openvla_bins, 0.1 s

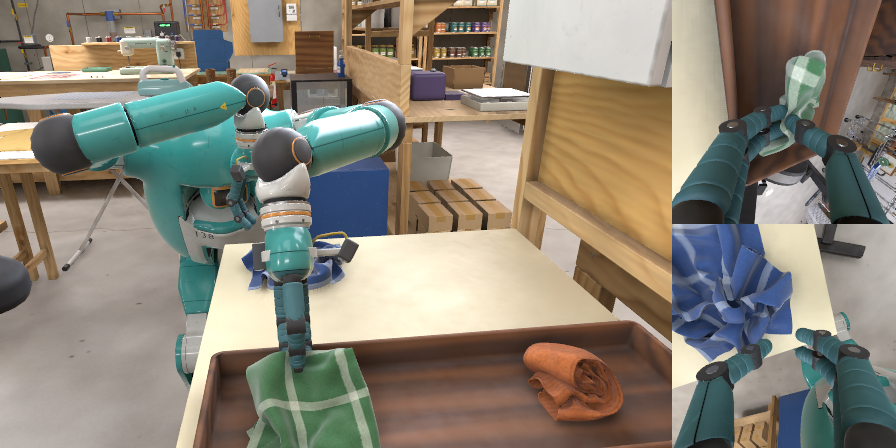R -147 -7 925, 2 92 39, -98 -7 20, 25, tips 0 -22 145, 12 21 147, -12 20 146. L -45 151 552, 9 99 -12, 12 -13 -98, 0, tips 0 9 145, 12 -4 147, -12 -5 147. Base. Camera 1219, -1 -92 -39

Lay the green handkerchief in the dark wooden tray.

128 128 128 128 128 128 52 128 128 128 128 128 128 128 128 128 128 128 128 128 128 128 16 128 136 130 128 119 130 128 120 130 128 128 128
